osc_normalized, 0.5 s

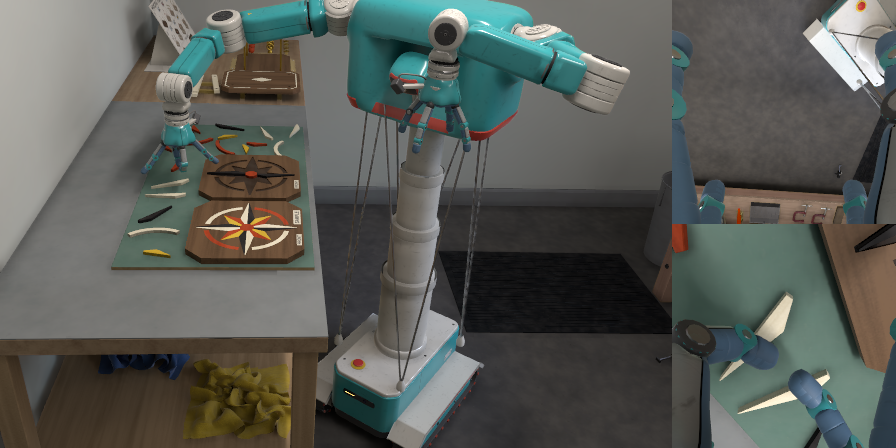R 503 -436 56, 0 0 -100, 50 87 0, 14, tips 0 -14 111, 92 0 112, 0 14 111, -92 0 112. L 405 207 293, 0 0 -100, 0 -100 0, 126, tips 0 73 123, 73 0 123, 0 -73 123, -73 0 123. Base. Camera 1548 732 793, -73 -47 -50, -57 82 5

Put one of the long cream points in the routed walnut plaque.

[0.098, -0.090, -0.173, 0.059, 0.099, 0.054, 0.77, 0.000, 0.000, 0.000, 0.010, 0.000, -0.010, 0.000, 0.000, 0.000, -0.005, 0.000, -0.004, 0.002, 0.000, -0.001, 0.000, 0.000, 0.000, -1.00, 0.000, 0.000, 0.000, 0.000, 0.000, 0.000, 0.000, 0.000, 0.000, 0.000, 0.000, 0.000, 0.000, 0.000, 0.000]
